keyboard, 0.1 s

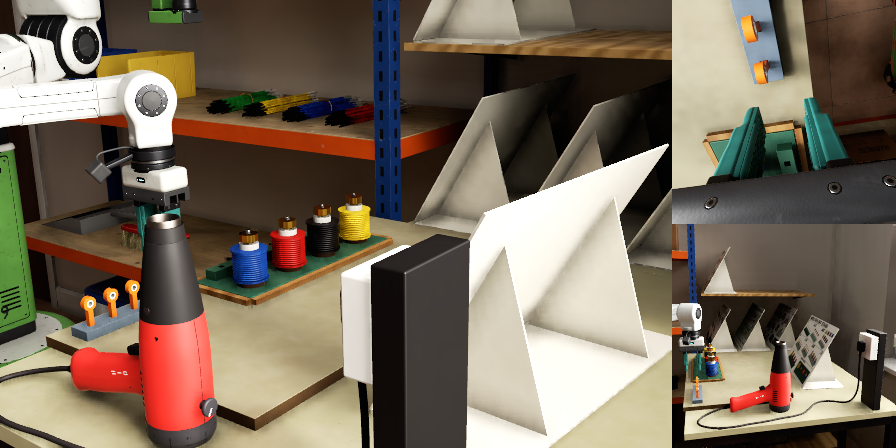R -275 381 1215, 1 100 0, -79 1 62, 37. Base. Camera 484, -1 28 96, 100 3 0

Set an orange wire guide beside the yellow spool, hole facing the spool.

> a2 r1 s9
